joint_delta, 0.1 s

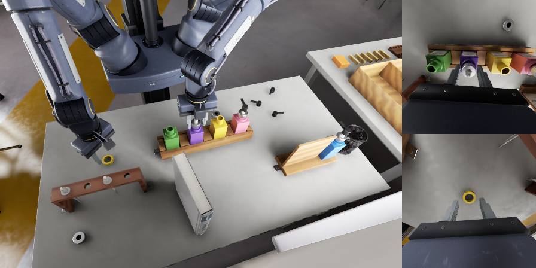R joints 2 34 -22 115 -15 27 -40, 391 -322 51, 0 0 -100, 55 -83 0, 50. L joints -6 54 35 93 -52 64 -126, 448 -16 126, 0 0 -100, 21 98 0, 39. Torso joints 541. Base. Camera 826 -215 693, -48 28 -83, 44 90 5

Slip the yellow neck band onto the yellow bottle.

L476486465499530483666500 B500500500
